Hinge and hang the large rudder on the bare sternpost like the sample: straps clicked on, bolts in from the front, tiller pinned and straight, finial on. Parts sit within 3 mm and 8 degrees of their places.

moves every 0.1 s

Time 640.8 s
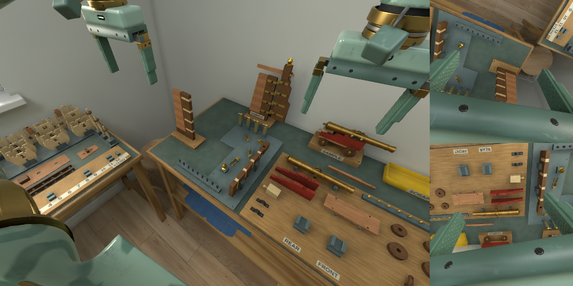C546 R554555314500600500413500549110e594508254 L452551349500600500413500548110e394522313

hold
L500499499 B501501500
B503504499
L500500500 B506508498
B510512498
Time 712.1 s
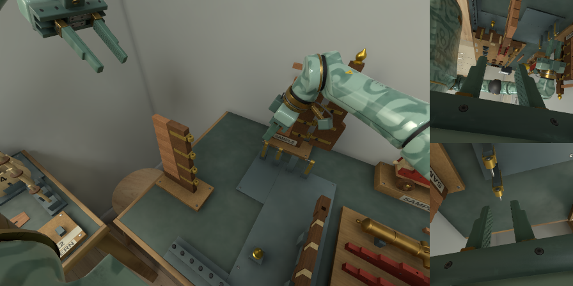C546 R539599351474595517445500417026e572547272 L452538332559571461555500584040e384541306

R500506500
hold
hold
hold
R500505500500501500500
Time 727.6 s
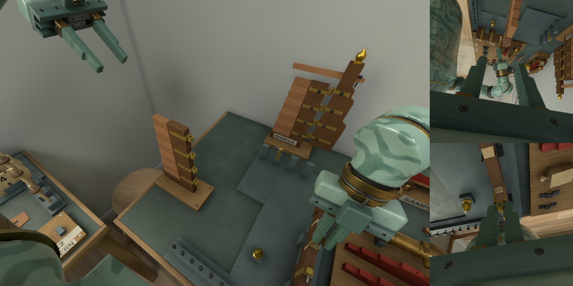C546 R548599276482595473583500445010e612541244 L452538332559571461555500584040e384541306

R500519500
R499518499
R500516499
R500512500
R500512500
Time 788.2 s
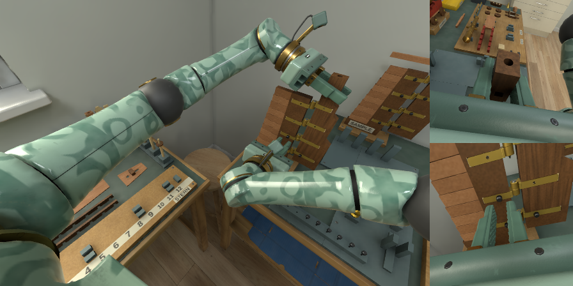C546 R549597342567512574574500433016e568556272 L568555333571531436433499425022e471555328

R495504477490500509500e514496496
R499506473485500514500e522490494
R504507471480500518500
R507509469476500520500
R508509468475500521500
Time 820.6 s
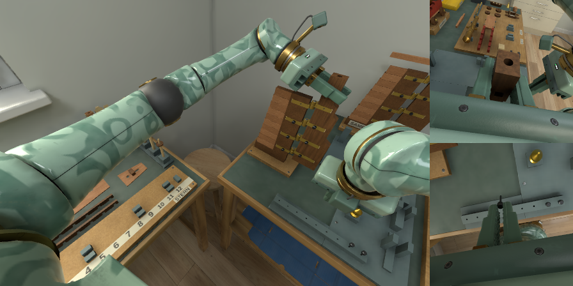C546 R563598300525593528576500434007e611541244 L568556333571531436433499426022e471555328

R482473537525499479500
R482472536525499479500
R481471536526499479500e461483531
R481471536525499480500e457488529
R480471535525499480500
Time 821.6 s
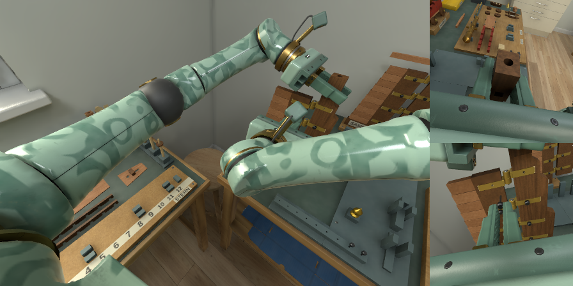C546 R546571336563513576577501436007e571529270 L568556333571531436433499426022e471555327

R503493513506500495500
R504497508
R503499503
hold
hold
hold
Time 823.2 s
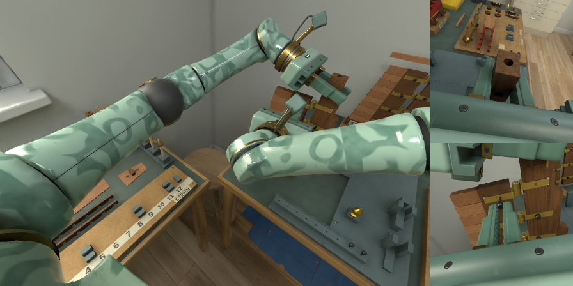C546 R549570342563510577578500437007e571530271 L568556333571531436433499425022e471555327

R506499507
R506499507
R504499505
R503499504
R503499503
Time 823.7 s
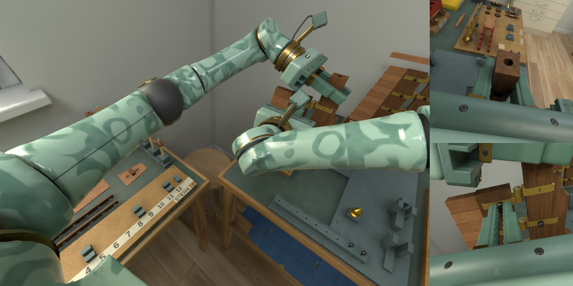C546 R552570346563510577578500437007e572530271 L568556333571531436433499425022e471555328

hold
R502499502
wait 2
R501499500
R500499499500500500510
R500499499500500500509
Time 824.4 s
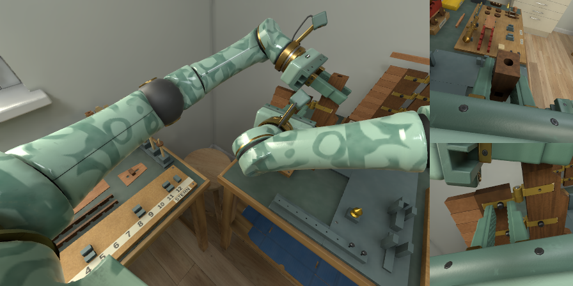C546 R552570346563510577578500437017e572530270 L568556333571531436433499425022e471555327

hold
R499499499
R498499498
R495499494
R492499490
R491500488499500501500
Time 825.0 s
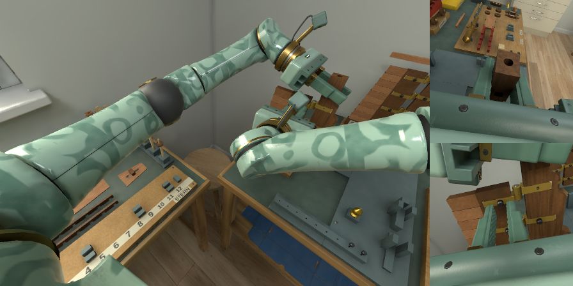C546 R550570344563510577578500437016e571530271 L568556333571531436433499425022e471555328

R493502486498500502500
R496506479494500505500
R501512472489500508500
R509518465483501513500
R516524461479502517500
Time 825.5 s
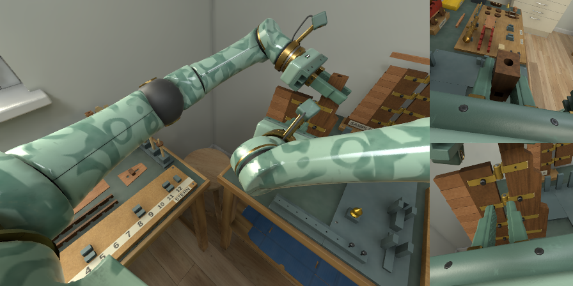C546 R550575332560529574578500437016e578529268 L568556333571531436433499426022e471555327

R521527458476501520500
R522529457474501521500
R523529456474501521500
R522528456474501521500
R521527456473501521500
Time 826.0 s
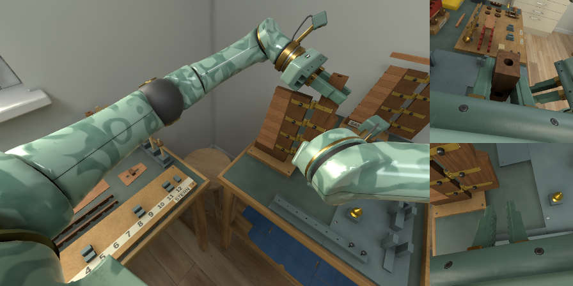C546 R560588312544573553577500436016e602533253 L568556333571531436433499425022e471555328

R521526455473501522500
R521526454474501522500
R520525455474501522500
R518524459476501520500
R516524464480501517500
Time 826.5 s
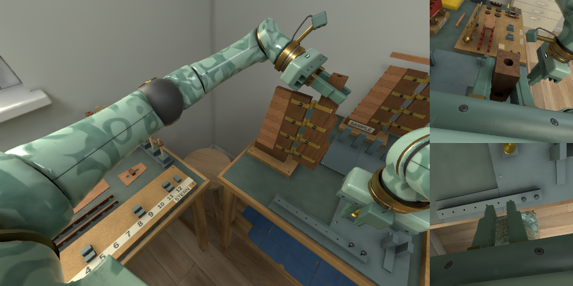C546 R571603287507599508576500435016e619542232 L568556333571531436433499425022e470555328

R512524473485501512500
R507522483490501508500
R503517492
R501512497
R499506499500500500500
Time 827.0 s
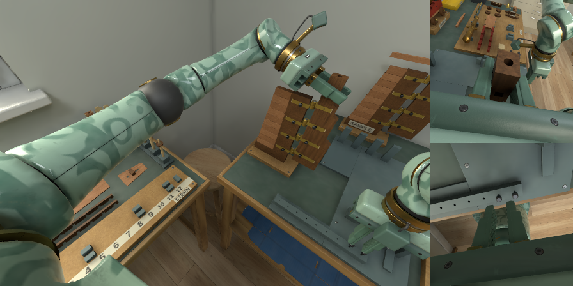C546 R575614279493599492575500434016e621549226 L568556333571531436433499425022e471555328

hold
hold
hold
R499505500
R499510500
R499510499
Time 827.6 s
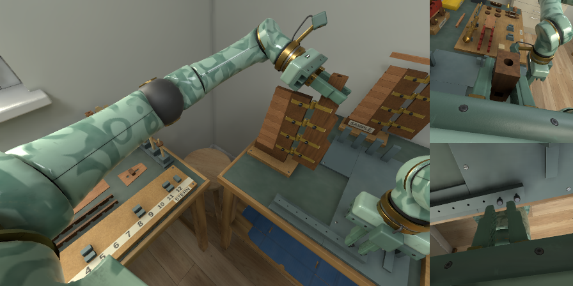C546 R575616279493599492575500434016e621551226 L568556333571531436433499425022e471555328

R499505499
R499502500
hold
hold
R500499499500500500484
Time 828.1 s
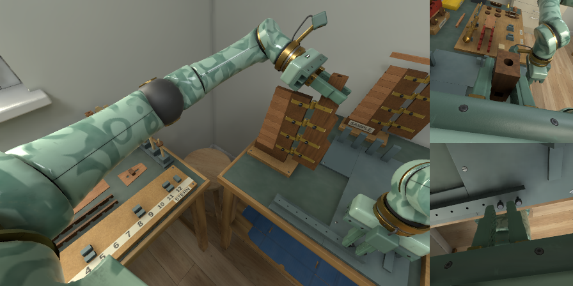C546 R575618279493599492575500434016e621552226 L568556333571531436433499425022e471555328

hold
hold
R499499499
hold
hold
R499494500
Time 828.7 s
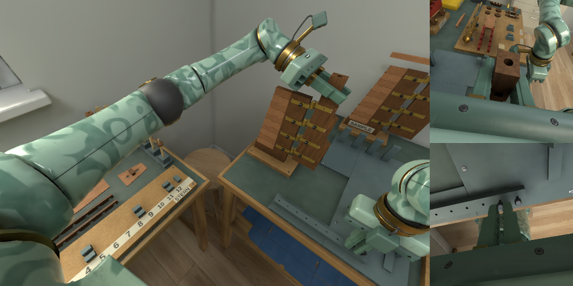C546 R575618279493599492575500434007e621552226 L568556333571531436433499425022e471555328

R500490499
R500487499
R500487500
R499487501501500499500
R498487503503501498500
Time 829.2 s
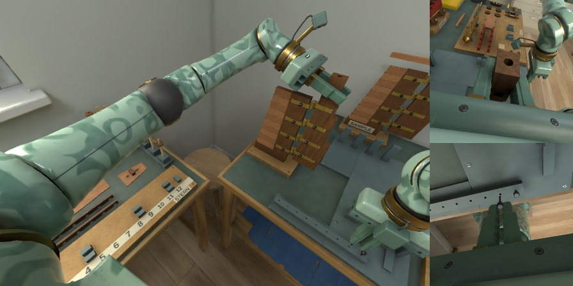C546 R575612280494600493575500434007e621548226 L568556333571531436433499425022e471555328

R495483509507501495500
R493478516511500490500
R490475524516499485500
R488474529521500482500
R486473533524500480500
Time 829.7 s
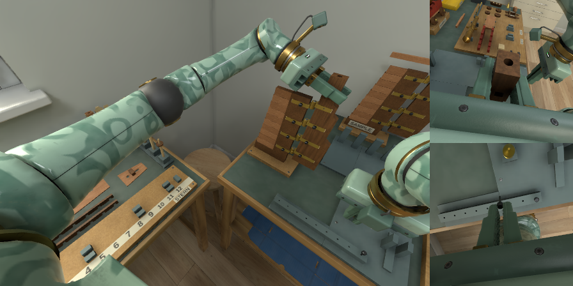C546 R570600291518596520575500434007e618541234 L568556333571531436433499426022e471555328

R486472534525500479500
R485471534524500479500
R485470534524500479500
R485470533525500479500
R484470532525500479500e459482533
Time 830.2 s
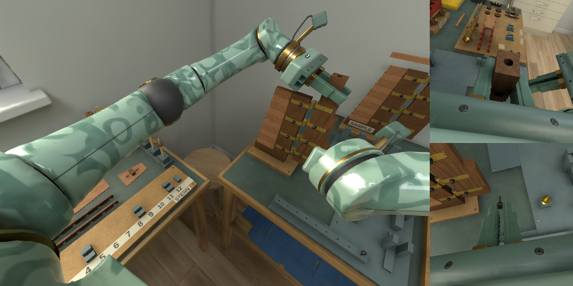C546 R563585309550565557575500434007e602529252 L568556333571531436433499426022e471555328

R484469532525500479500
R484468531525500479500
R485470530523501480500
R488473528520501482500
R493479524516500486500
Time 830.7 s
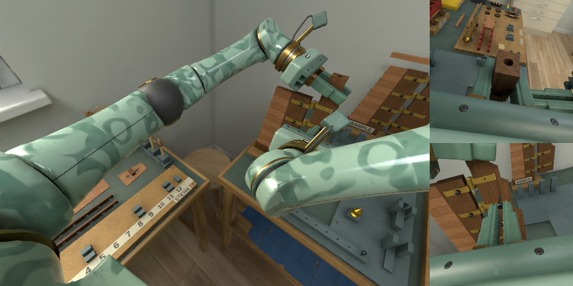C546 R556570326566517573574500433007e579521266 L568556333571531436433499426022e471555327

R499485518511499490500
R503492512506500495500
R504496507
R502499503
hold
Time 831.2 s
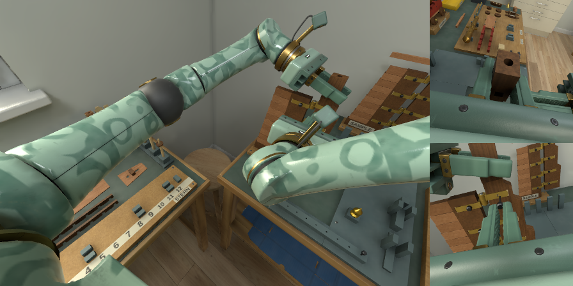C546 R557567331567507574574501433007e575522267 L568556333571531436433499425022e471555328

hold
hold
R500499501
R500499503
R501499504
R502500504
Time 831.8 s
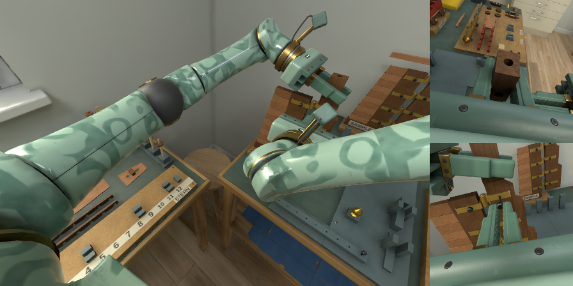C546 R558567332567508574574501433007e576523267 L568556333571531436433499425022e471555328

R502499503
R502499503
hold
hold
hold
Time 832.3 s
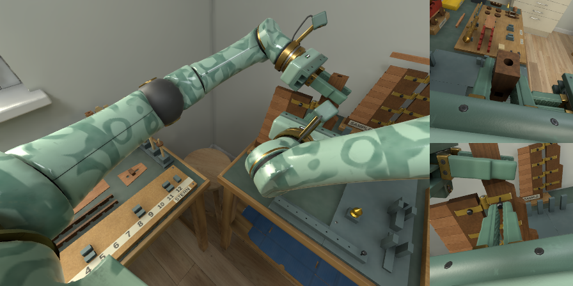C546 R558567334567508574574501433007e576523267 L568556333571531436433499425022e471555328

R503499503
R507499506
R507500507
R505499505
R503499504
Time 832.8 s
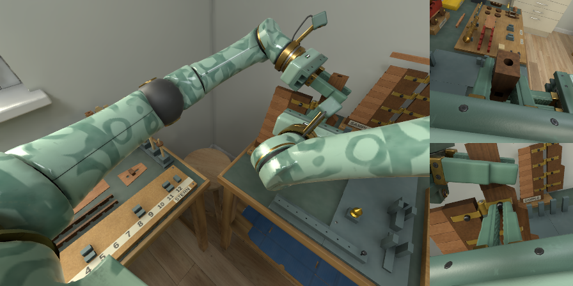C546 R561567337567508574574501433007e578524267 L568556333571531436433499425022e471555328

R503499503
R502499502
hold
hold
R501499500 L499499498500500500519
R500499499500500500510
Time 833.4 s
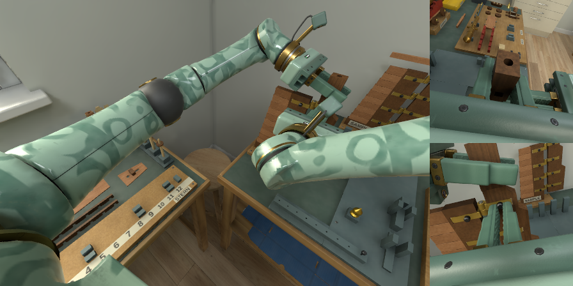C546 R561567337566508574574501433007e578524267 L568556333571531437434499425022e471555328

R500499499500500500509
hold
hold
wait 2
L498499500
L493497505
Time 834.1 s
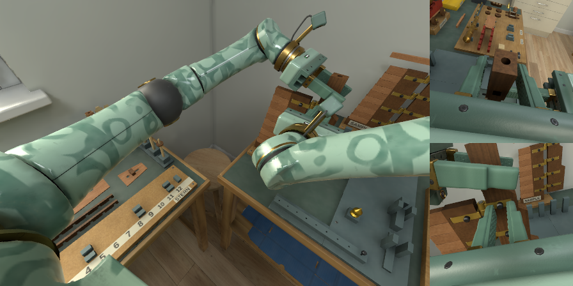C546 R562567337566508574574501433016e578524267 L567555333571531437434499425041e470555328

R499499499 L487494511
R495499495 L481491516
R492499491 L478490518
R492500488499501500500 L479491517
R495501486499502501512 L483491514
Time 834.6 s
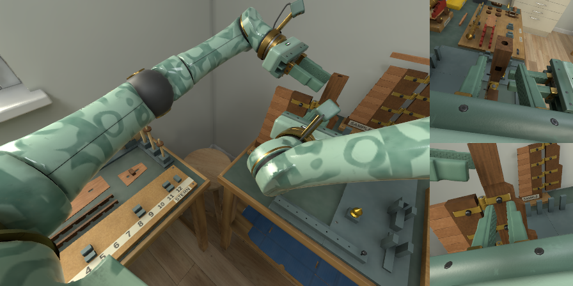C546 R559567333567508574574500433016e577524267 L558551342571530437434499425041e466552330

R503503480497505504500 L486491509
R514505474494508506500 L487491505500499501500
R529507470491513510500 L480489501501498501500
R541509467489516513500 L471486498501496501500
R548511466488518515500e536492477 L460485495501494502500
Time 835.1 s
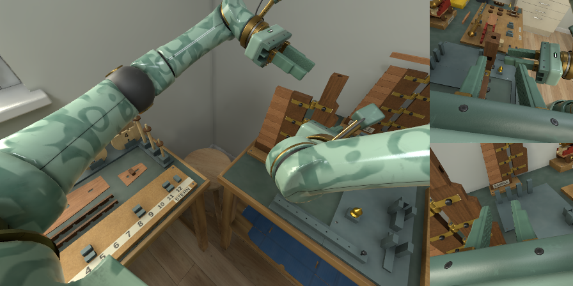C546 R572571319577529557560501420028e584519262 L547546344573532440437499422041e456551332

R551512465488519516500e540497473 L452485491501493502500
R552512465489520518500e544502468 L448485488502492502500
R551511465491520519500e542504465 L448485486502492503500
R550511465492520519500e541506461 L448486486502492503500
R549511466494519519500e537508459 L447486487501492503500
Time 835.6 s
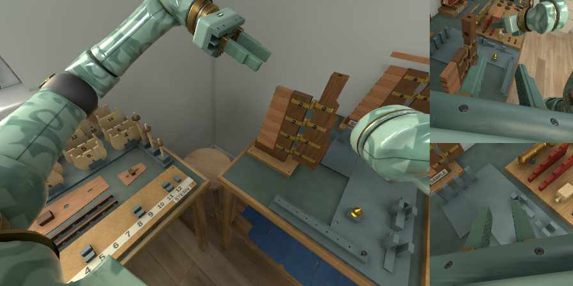C546 R598577301575562522528501404028e606519245 L520538338580538454450500413041e425554331

R548511466495519519500e535514457 L447486487501492503500
R547510466496519519500e531516456 L447486486501492503500
R547510467498519520500e527516454 L447486487501492503500
R547510468499519520500e522514455 L447487487501492504500
R546509469501519519500 L447486487501492504500
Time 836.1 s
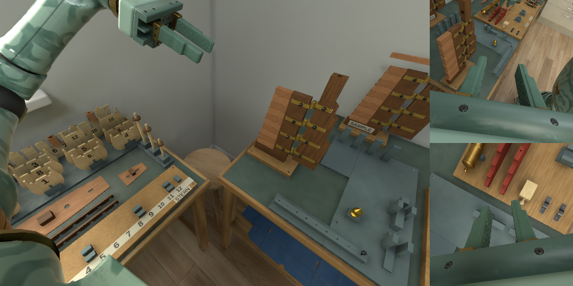C546 R623583284550586497494500400028e622527221 L492532332584544468465499406041e397549319

R545508469502518519500 L447486487501492503500
R545508470503518519500 L451487488501493503500
R545508470504519519500 L457489489501494503500
R546508472506519519500 L469492493500496502500
R546508472508518518500 L480495496500498501500
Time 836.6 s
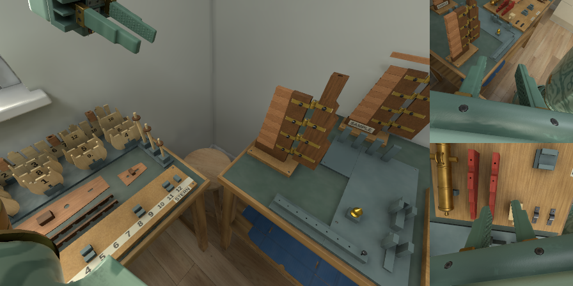C546 R647587268515599494461500408028e627534202 L471527327585548478476499403041e379540300

R546508472509518517500 L490497498500499501500
R545507474509518517500
R542506476510517515500
R537505480509515512500
R527503485507511508500
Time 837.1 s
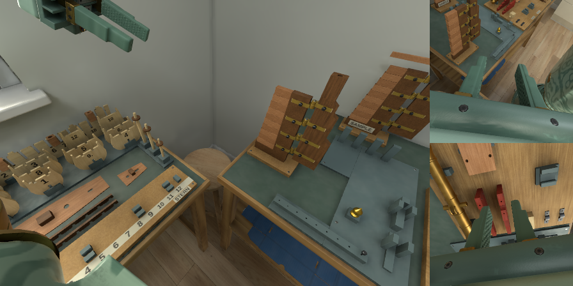C546 R668591256487599510435500424028e627539196 L469526327585549479477499403041e377539297

R518502490505507505500
R509501496503504502500
R503500499
R499499500500500500500
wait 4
R500500500
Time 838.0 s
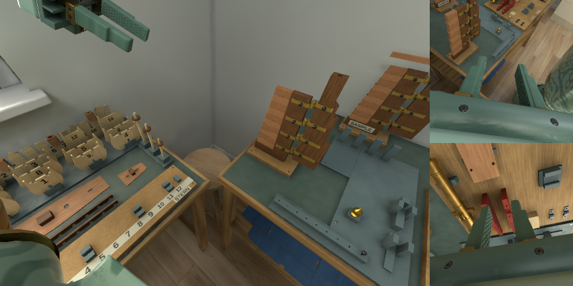C546 R672591254485598515432500427028e627540197 L469526327585549479476499403041e377539297

R500500501
hold
R500499500
hold
hold
B501499500
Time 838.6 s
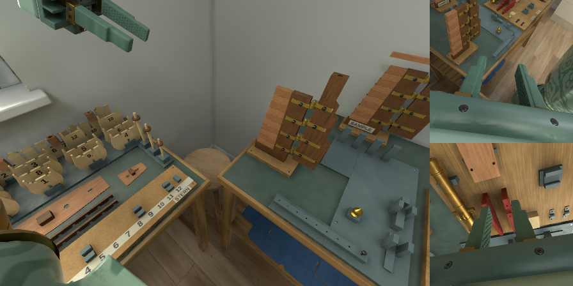C546 R672591254485598515432500427028e627540197 L469526327585549479476499403041e377539297

B503497500
B507495501
B511492501
B514489502
B517486502
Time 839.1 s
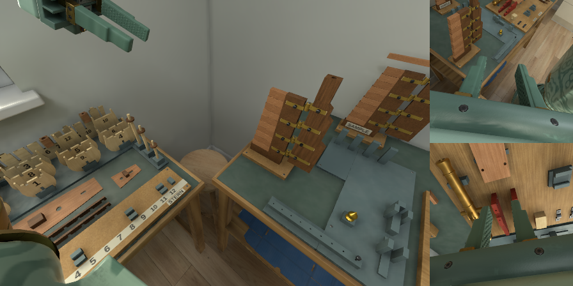C546 R672591254485598515432500427028e626540196 L469526327585549479476499403041e376539297

L500499499 B520484502
B523482502
B525481503
B527480503
B528479503
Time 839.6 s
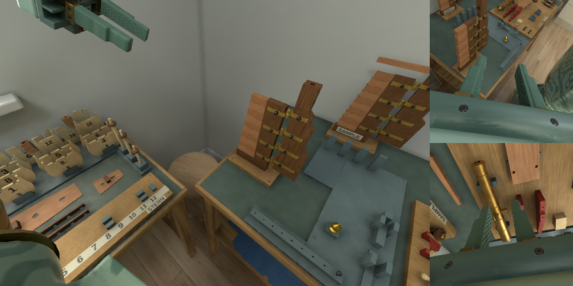C546 R672591254485598515432500427028e626540196 L469526327585549479476499403041e376539297

B528478503
B527478503
B527479503
B526480503
B525481502
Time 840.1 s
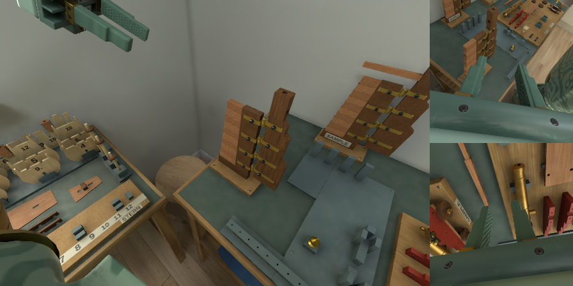C546 R672591254485598515432500427028e627540197 L469526326585549479476499403041e377539297

B522483502
B520485502
B517487502
B514489502
B510492501
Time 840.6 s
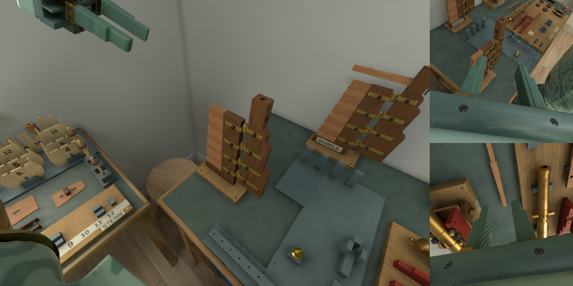C546 R672591254485598515432500427028e626540196 L469526326585549479476499403041e376539297

B506495500
hold
hold
hold
hold
hold
